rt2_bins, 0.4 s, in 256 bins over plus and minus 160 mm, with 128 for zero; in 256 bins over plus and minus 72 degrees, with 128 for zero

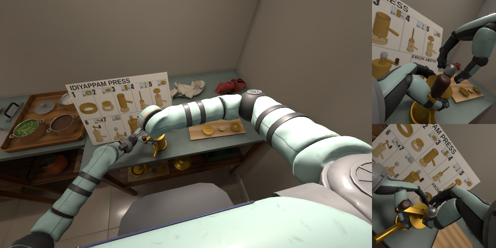R 409 36 164, -1 -1 -100, 100 7 -1, 32, tips 13 17 104, 20 62 106, 6 61 105. L 411 43 113, -11 -93 -34, -99 11 0, 57, tips 13 -4 104, 20 -74 105, 5 -71 105. Base. Head -13 54. Camera 78 -13 662, 55 -13 -83, -22 -98 1

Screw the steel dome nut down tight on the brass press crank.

0 128 127 128 128 129 211 154 128 128 128 128 128 128 128 128 128 128 128 128 128 128 128 123 128 128 128 128 128 128 128 128 128 128 128 128 128 128
